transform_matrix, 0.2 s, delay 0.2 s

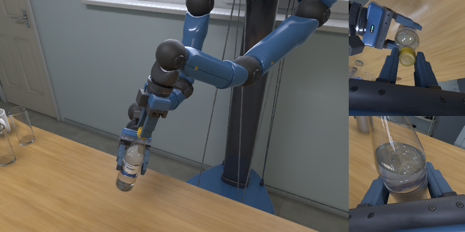R 740 -137 135, 86 44 -26, 50 -80 33, 62. L 704 -107 258, 19 -29 -94, 71 70 -7, 30. Camera 1235 262 702, -75 -39 -53, -46 89 0
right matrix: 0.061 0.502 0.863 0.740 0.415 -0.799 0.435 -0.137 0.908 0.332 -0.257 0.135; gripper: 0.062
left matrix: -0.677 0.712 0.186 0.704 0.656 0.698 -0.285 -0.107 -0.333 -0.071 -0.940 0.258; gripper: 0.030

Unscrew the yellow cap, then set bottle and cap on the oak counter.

right matrix: 0.056 0.499 0.865 0.739 0.423 -0.797 0.432 -0.137 0.905 0.341 -0.255 0.136; gripper: 0.057
left matrix: -0.981 -0.053 0.187 0.704 -0.106 0.954 -0.281 -0.106 -0.164 -0.295 -0.941 0.260; gripper: 0.000
